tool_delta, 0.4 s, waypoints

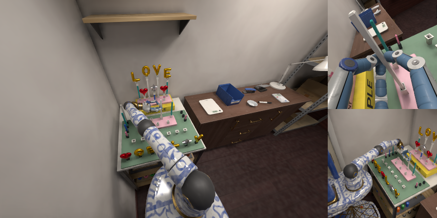R -27 624 644, 96 22 18, -7 80 -59, 2, tips 0 -9 145, 12 4 146, -5 0 143. Base. Head -14 45. Camera 813, 0 71 71, 100 0 0

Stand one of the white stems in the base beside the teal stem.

R495507502500500500511t500515491i478489485m517492487 B500500500
